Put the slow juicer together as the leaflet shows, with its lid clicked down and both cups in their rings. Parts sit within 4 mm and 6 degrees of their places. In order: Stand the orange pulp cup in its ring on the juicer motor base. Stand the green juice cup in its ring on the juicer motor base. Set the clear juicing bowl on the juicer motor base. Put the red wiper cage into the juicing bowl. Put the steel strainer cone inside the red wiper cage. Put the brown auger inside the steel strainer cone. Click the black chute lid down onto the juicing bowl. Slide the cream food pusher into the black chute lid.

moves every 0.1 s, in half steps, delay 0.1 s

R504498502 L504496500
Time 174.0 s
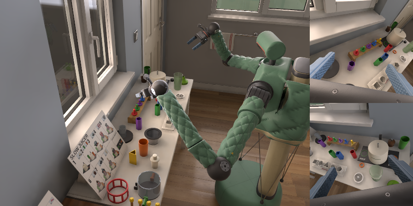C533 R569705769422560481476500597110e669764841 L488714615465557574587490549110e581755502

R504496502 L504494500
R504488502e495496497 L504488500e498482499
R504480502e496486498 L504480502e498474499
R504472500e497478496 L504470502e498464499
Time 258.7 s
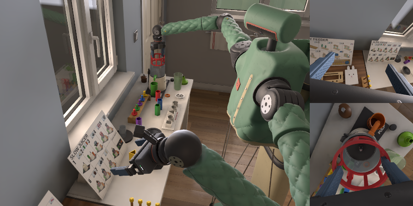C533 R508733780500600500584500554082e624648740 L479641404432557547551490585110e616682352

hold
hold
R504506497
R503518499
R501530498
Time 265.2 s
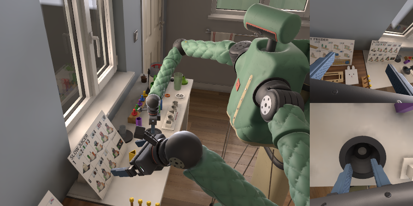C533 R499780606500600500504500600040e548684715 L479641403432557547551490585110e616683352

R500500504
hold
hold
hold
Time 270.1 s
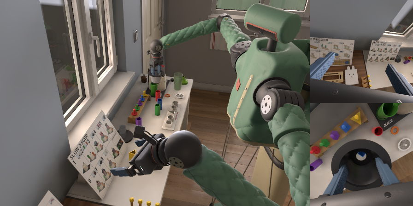C533 R504733711500600500560500580060e623649740 L479641404432557547551490585110e616682352

R510484613501516498500
R508484613501518498500
R508486613502518501500
R509488611502516501500e502504501
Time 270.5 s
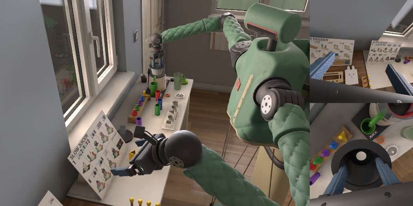C533 R505731735501600499570500572060e628647740 L479641404432557547551490585110e616682352

R512490610502516501500e493508501
R508492613502516501500e484508501
R510496613500518500500
R509500606500516500500
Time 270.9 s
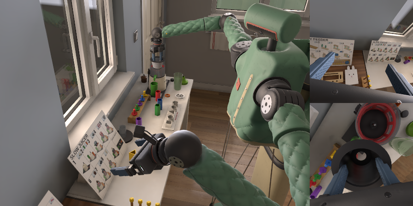C533 R506729759501600500578500562060e629647740 L479641404432557547551490585110e616682352

R508506586502514501500
R506510563502510501500
R502504532
hold
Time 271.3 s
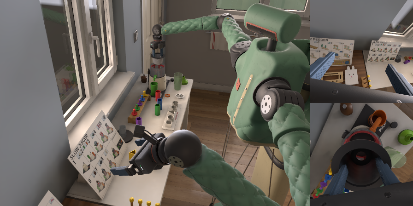C533 R507731779500600499584500554060e625648740 L479641404432557547551490585110e616682352

R504494497
hold
hold
hold
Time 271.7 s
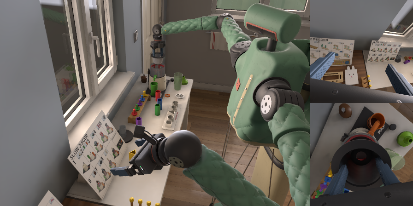C533 R508731780500600499584500554060e625648740 L479641404432557547551490585110e616683352

R502496496
R501494494
R503494495
hold
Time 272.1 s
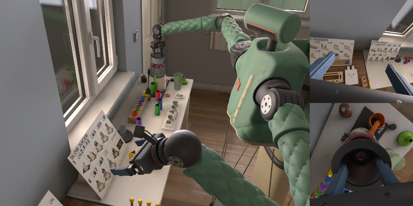C533 R507732780500600499584500554060e624648740 L479641404432557547551490585110e616682352

hold
hold
R501506498
R501518498
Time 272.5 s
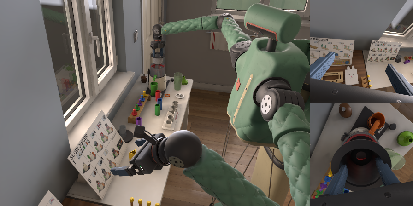C533 R508732780500600500584500554060e625648740 L479641404432557547551490585110e616682352

R501530498
R502536496
R502540496
R502542496
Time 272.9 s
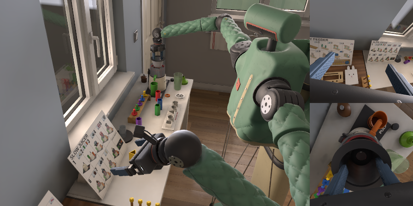C533 R507739780500600499584500554060e623649740 L479641404432557547551490585110e616682352

R502544496
R503544499
R503540499
R504536497
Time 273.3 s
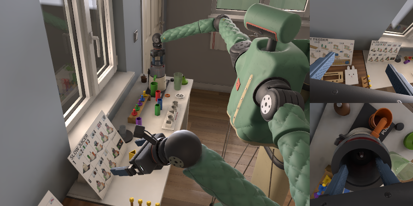C533 R507750780500600499584500554060e620650741 L479641404432557547551490585110e616682352

R502526496
R501518498
R503508499
hold
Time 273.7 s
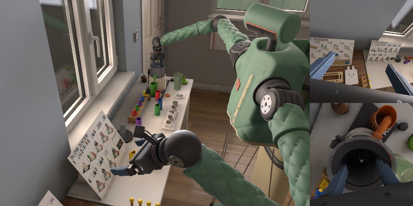C533 R507756780500600499584500554060e617651740 L479641404432557547551490585110e616682352

hold
R503498499
R503498499500500500490
R503498499500500500490
R503498499500502500490
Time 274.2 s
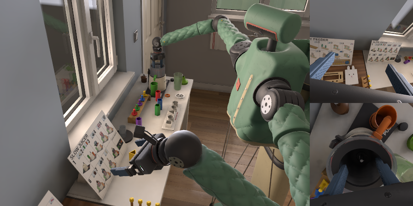C533 R507756779501600500584500554060e617651740 L479641404432557547551490585110e616682352

R503498499500502500490
R501496498500500500494
hold
R502490496
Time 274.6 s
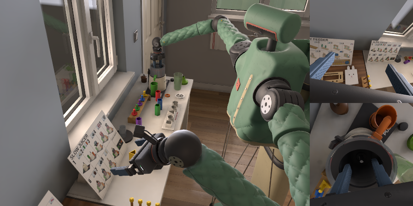C533 R507756780501600500585499553044e617651740 L479641404432557547551490585110e616682352

R504470497
R500448500502500501496
R486440515504500502500
R467448533506500505500
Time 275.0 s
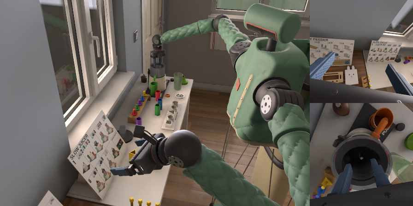C533 R507749780500600500585499553040e619650741 L479641404432557547551490585110e616682352

R444464553510500507500
R429482566514500509500
R428514567515500510500
R437542563515500510500
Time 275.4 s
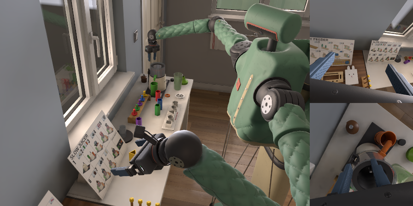C533 R494744792495600508585500553040e610653740 L479641404432557547551490585110e616682352

R448564553515500510500e421532489
R460578541515500510500e426532487
R467586531517500510500e432532485
R474590527517500510500
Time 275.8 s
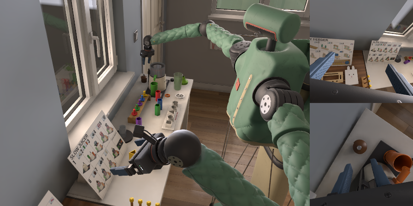C533 R483760803489598518585500553040e595659738 L478641404432557547551490585110e616683352

R482574520514500509500
R489556513511498505500
R496526505
R502506501
